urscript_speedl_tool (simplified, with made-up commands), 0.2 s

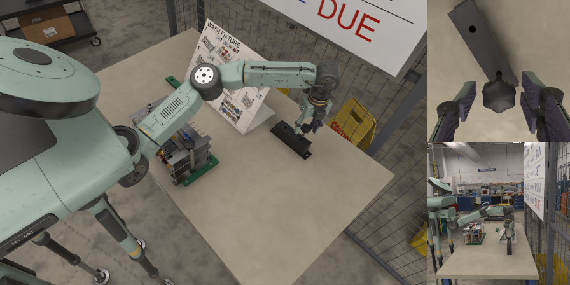R 332 827 657, 0 100 0, 98 0 18, 53. Base. Camera 958, 0 81 58, 100 0 0

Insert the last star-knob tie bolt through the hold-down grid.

speedl(in_tool([0.000, 0.000, 0.000, 0.00, 0.00, 0.00]), a=5)
rq_move(201)
set_base([0.000, 0.000, 0.00])
